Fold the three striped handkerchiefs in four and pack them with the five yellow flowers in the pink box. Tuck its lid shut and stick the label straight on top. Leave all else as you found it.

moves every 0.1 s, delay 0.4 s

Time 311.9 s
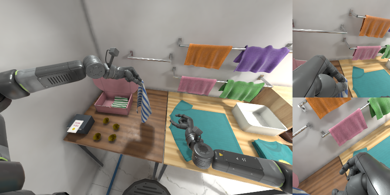C543 R541620335436534569573500568022t515521624i515573626m506544574r490540566l479539560e622590254 L493574359571568484478500402000t513459625i517448626m506455563r490457556l478459551e387544298 E508542

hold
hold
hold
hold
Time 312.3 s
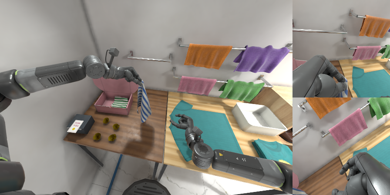C543 R541620335436534569573500568022t515521624i515573626m506544574r490540566l479539560e622590254 L493574359571568484478500402000t513459625i517448626m506455563r490457556l478459551e387544298 E508542

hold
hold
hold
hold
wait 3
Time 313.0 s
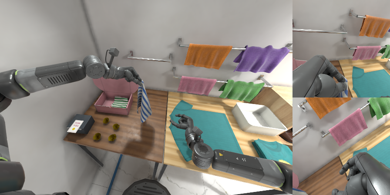C543 R541620335436534569573500568022t515521624i515573626m506544574r490540566l479539560e622590254 L493574359571568484478500402000t513459625i517448626m506455563r490457556l478459551e387544298 E508542

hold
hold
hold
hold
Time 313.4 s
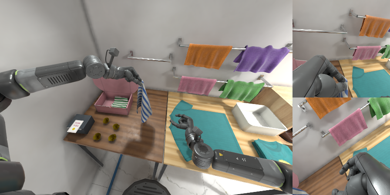C543 R541620335436534569573500568022t515521624i515573626m506544574r490540566l479539560e622590254 L493574359571568484478500402000t513459625i517448626m506455563r490457556l478459551e387544298 E508542

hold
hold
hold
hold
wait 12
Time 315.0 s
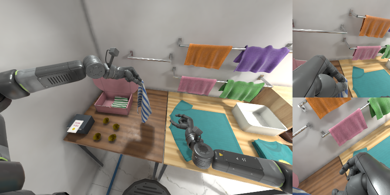C543 R541620335436534569573500568022t515521624i515573626m506544574r490540566l479539560e622590254 L493574359571568484478500402000t513459625i517448626m506455563r490457556l478459551e387544298 E508542

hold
R498499500t500505500i500494500 L501499499500498500500
R496499500e497506499 L502499499500496500500
R494499500501500501500e496510498 L503499499500494500500
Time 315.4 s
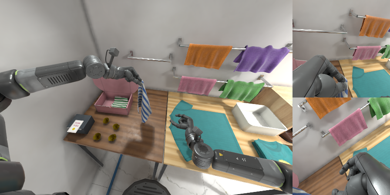C543 R541620335436534569573500568022t515521624i515573626m506544574r490540566l479539560e622590254 L493574359571568484478500402000t513459625i517448626m506455563r490457556l478459551e387544298 E508542

R494500499t500502500i500496499e495511497 L504499499500493500500
R493500500t501507499i501492498m500500498r500500498l500500498e494511499 L504499499500491500500
R492499500t501500500i500498500m500499500r500499500l500501500e493511499 L505498499500490500500
R491500500501500501500t500503499i500497499m500500499r500500499l500500499e493511499 L505500500500490501500
R492500500t499498501i499504501m500500501r500500501l500500501e493511499 L505499500500490500500
